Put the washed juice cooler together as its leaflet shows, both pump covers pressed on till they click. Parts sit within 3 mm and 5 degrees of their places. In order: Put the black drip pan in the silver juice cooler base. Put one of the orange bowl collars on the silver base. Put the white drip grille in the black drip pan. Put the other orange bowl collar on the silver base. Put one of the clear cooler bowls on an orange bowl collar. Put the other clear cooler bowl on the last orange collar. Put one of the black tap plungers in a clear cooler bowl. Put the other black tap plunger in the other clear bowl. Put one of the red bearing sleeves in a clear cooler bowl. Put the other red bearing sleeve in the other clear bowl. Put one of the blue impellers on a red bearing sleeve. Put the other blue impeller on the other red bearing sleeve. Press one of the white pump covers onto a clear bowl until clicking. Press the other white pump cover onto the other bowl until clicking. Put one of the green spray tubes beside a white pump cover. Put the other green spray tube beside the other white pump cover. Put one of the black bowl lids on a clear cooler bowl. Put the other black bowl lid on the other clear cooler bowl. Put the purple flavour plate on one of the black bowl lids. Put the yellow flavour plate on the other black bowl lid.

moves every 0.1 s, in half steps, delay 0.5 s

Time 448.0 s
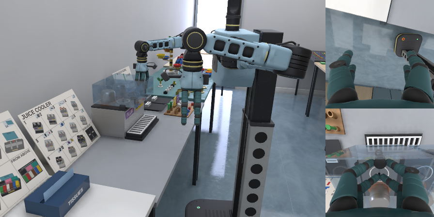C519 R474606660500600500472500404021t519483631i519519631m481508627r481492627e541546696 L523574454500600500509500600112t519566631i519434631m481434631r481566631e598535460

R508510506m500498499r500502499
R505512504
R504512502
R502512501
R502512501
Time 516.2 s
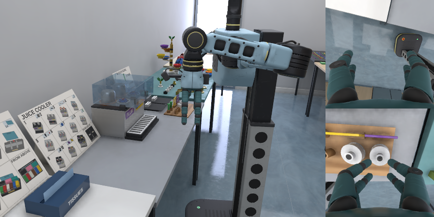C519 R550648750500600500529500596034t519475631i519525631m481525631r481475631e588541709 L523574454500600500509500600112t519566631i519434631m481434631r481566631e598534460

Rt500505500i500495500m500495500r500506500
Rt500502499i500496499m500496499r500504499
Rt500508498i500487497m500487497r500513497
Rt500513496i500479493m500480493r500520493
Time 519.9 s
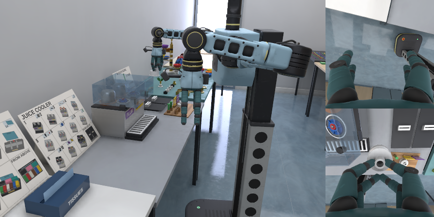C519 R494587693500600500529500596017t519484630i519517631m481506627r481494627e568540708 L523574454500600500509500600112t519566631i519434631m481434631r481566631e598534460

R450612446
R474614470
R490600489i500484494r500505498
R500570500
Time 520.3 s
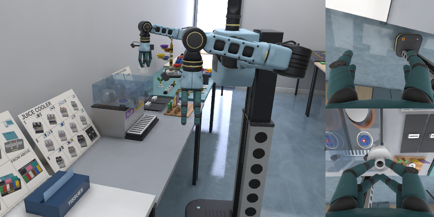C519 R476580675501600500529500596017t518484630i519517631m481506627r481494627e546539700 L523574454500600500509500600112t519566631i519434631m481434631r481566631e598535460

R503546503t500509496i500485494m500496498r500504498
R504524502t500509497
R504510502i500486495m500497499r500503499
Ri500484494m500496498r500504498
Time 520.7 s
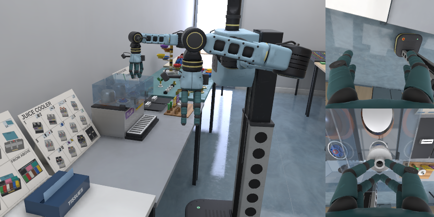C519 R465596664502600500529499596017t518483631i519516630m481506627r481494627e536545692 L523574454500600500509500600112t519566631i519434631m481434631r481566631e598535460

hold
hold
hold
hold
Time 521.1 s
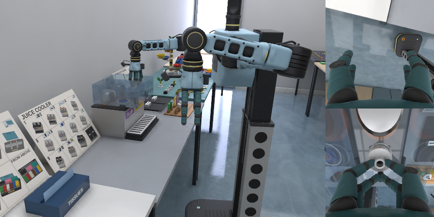C519 R465606663501600500529500596017t518484630i519516631m481506627r481494627e536549691 L523574454500600500509500600112t519566631i519434631m481434631r481566631e598535460

R503498503
R505498504i499486495m500497499
hold
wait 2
R502500501t501508497i499486494r500503499
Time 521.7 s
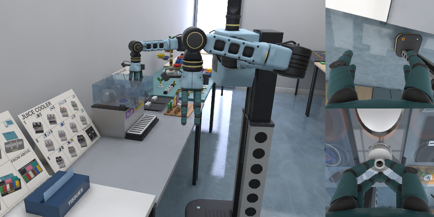C519 R465606663500600500529500596017t518483631i519516631m481506627r481494627e536549692 L523574454500600500509500600112t519566631i519434631m481434631r481566631e598535460

R502504501i499486494
R502510501501500503500t500508497i499486495m500497499
R502512501i499486494
R502512501t500509497i499485494m500496498r500504498
R502512501
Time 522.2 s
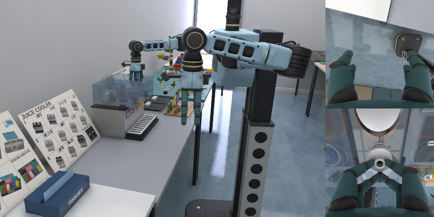C519 R465606664500600500529500596017t518484631i519517631m481507628r481494627e536549692 L523574454500600500509500600112t519566631i519434631m481434631r481566631e598535460

R502514501
R502514501
R502514501
R504514502
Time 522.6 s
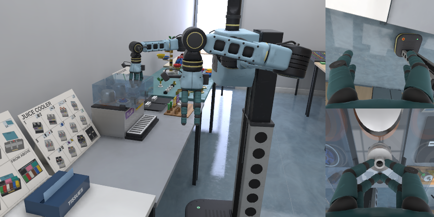C519 R465607664499600500529500596017t519483631i519516631m481507628r481493628e537549692 L523574454500600500509500600112t519566631i519434631m481434631r481566631e598535460

R502518501i499485494
R501520503t500510496i499485494m500496498r500505498
R501526503i499484494m500495497
R500530504t500511496i499482494m500493497r500507497
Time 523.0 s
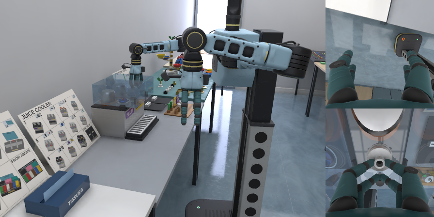C519 R465610664499600500529500596017t519483631i519516630m481506627r481494627e537550692 L523574454500600500509500600112t519566631i519434631m481434631r481566631e598535460

R498532504t500513495i500480492m500491495r500510495
R498534504t500514495i500479492m500490495
Rr500510495
Rr500510494
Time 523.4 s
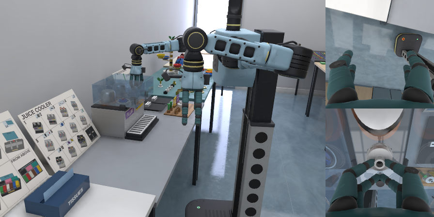C519 R465610663498600501529500596017t519484630i519516630m481506627r481494627e537550692 L523574453500600500509500600112t519566631i519434631m481434631r481566631e597535460

hold
hold
R498522504
R498510504
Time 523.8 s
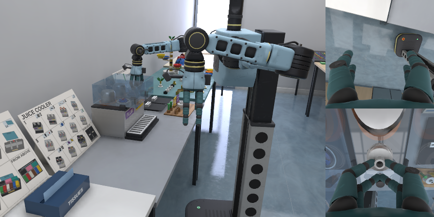C519 R465611663496600502529500596017t519484630i519517629m481506627r481494627e537551692 L524574453499600500509500600112t519566631i519434631m481434631r481566631e598535460

R498498504
R498484504
R500474504
R504468502
R504476500
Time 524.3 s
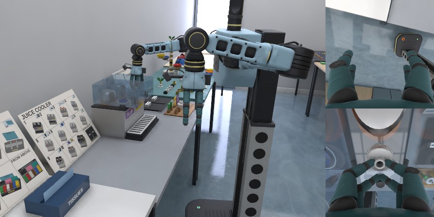C519 R465611663496600502529499596017t519484630i519516629m481506627r481495627e537551692 L524574453500600500509500600112t519566631i519434631m481434631r481566631e597535460

R504486500r500509496
hold
Rt499512496i500480491m500492496r500508496
hold
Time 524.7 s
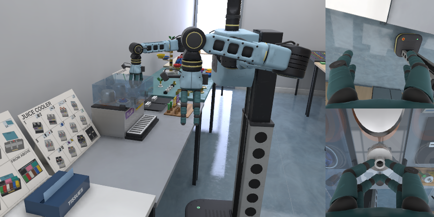C519 R464608664499600501529500596016t519484630i519516630m481506627r481495627e537550692 L522574454500600500509500600112t519566631i519434631m481434631r481566631e597535460

hold
R503502499500498496500t500511496i500481493m500493497r500507497
R501504498501498494500i500482493m500494497
R500508500501500494500r500506497
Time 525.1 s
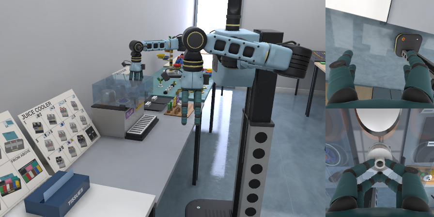C519 R465606664499600500529500596016t519484630i519516630m481506627r481494627e537549692 L523574454500600500509500600112t519566631i519434631m481434631r481566631e598535460

R500510500500500496500t500510496
R502512501i500483493m500495497
R504514502500500500500r500505497
R504514502t500510497m500495498
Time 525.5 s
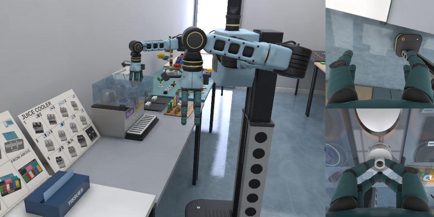C519 R465606664500600500528500596017t518484630i519516631m481506627r481494627e536549692 L523574454500600500509500600112t519566631i519434631m481434631r481566631e598535460

R504514502
R502512501
R502514501
R503516499
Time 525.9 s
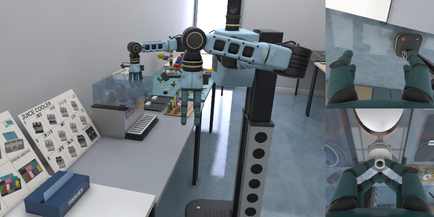C519 R465608664503600500528499596017t519484630i519516631m481506627r481494627e535549690 L523574454500600500509500600112t519566631i519434631m481434631r481566631e598535460

R504518500
R504524502
R504528502
R505532503
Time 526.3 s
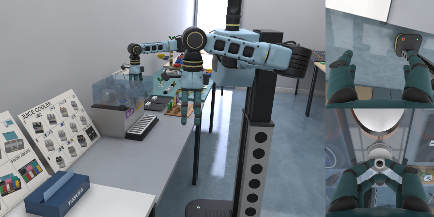C519 R465610664503600501528499596017t519484631i519516630m481506627r481494627e535550690 L523574454500600500509500600112t519566631i519434631m481434631r481566631e598535460

R505536503t500511496i500481493m500493497r500507497
Rt500512496i500479492m500491496r500509496
R497504505500500500500t500512496i500478492m500490495r500510495
hold
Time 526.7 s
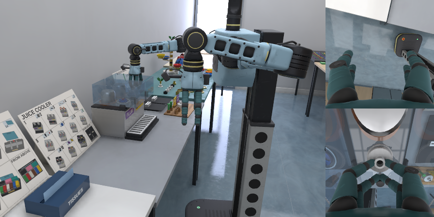C519 R464610664501600501528499596017t519484630i519517630m481506627r481494627e535550690 L523574453500600500509500600112t519566631i519434631m481434631r481566631e598535460

Rr500510495
R499500502t500513495i500478491
hold
hold
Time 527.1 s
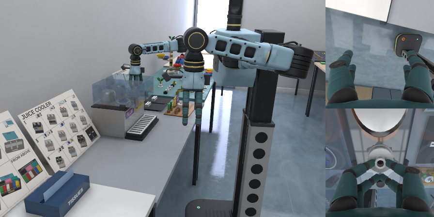C519 R464611663500600501528499596017t519485629i519517630m481506627r481494627e535551690 L524574453500600500509500600112t519566631i519434631m481434631r481566631e598535460

hold
R502490501t500512496i500480492m500492496r500509496
R502480501
R504474502499500497500i500482493m500493497r500507497
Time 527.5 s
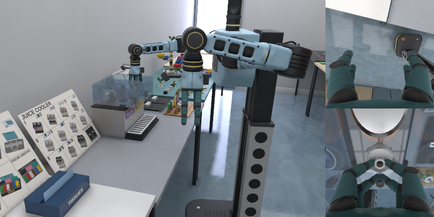C519 R464611664500600501528499596016t518484630i519516630m481506627r481494627e535551690 L523574454500600500509500600112t519566631i519434631m481434631r481566631e597535460

R506476501498500495500t500511496m500494497
R507484499i500483493r500506497
Rt500510497i500484494m500495498r500505498
Rt500509497i500485494m500496498r500504498 L502500501
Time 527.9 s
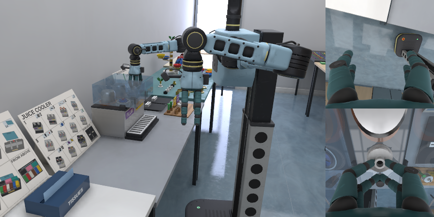C519 R464610664501600501528499596016t518484630i519516630m481506627r481494627e535550690 L523574454500600500509500600112t519566631i519434631m481434631r481566631e597535460

hold
Rt500509497i500486495m500497498r500503498
Rt500508497i500487495m500498499
R503504503499500502500r500503499
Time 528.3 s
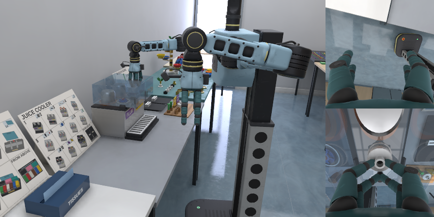C519 R464606664503600500528499596017t518484630i519517631m481506627r481494627e535549690 L523574454500600500509500600112t519566631i519434631m481434631r481566631e598535460

R503508503500500504500t500509497
R503512503
R502512501
R502512501
R502514501
R502514501
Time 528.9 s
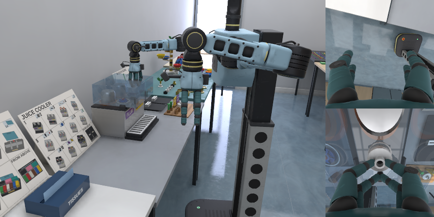C519 R465606664503600500528499596017t519484631i519517631m481507628r481494627e535549690 L523574454500600500509500600112t519566631i519434631m481434631r481566631e598535460

R502514501
R504512502t500508497
R504514502
R504518502
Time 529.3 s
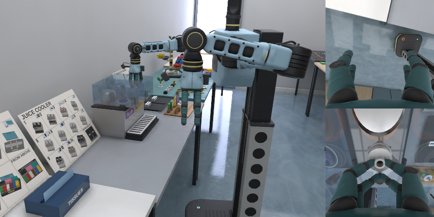C519 R465609664501600500528499596017t519484631i519517631m481507628r481494628e535550691 L523574454500600500509500600112t519566631i519434631m481434631r481566631e598535460

R504522502t500509497i500485495m500496498r500504498
R504526502t500510497i500483494m500494497r500506497
R503528503t500511496i500480493m500492496r500508496
R503528503499500497500t500512496i500480492m500491496r500509496
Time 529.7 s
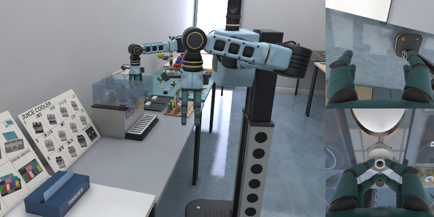C519 R464611664501600500528499596017t519484630i519517631m481507628r481494628e535551691 L523574454500600500509500600112t519566631i519434631m481434631r481566631e598535460

Ri500479492
Rt500513495i500479491m500490495r500509495
Ri500478491r500510494
hold
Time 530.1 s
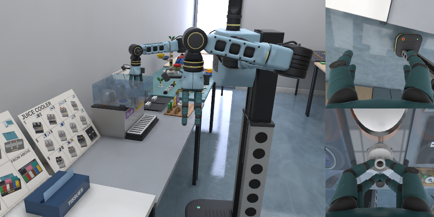C519 R465611664500600501528499596017t519484630i519517630m481507627r481494628e536551691 L523574453500600500509500600112t519566631i519434631m481434631r481566631e597535460

hold
R501518503
R501512503
R501506503
R501500503t500510497i500483494m500492496r500508496
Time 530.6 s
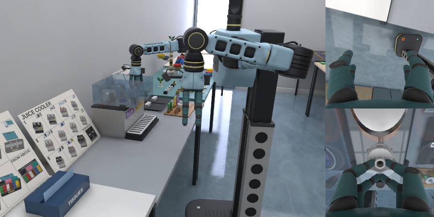C519 R465611664498600501528499596017t519485629i519517630m481506627r481495627e536551691 L524574453500600500509500600112t519566631i519434631m481434631r481566631e598535460

Rt500503499i500494498m500497499r500503499
R503498503t500499500i500501500m500501500r500499500
Rt500497500i500504500m500503500r500497500
Rt500496500i500505500m500504500r500496500
R502500501
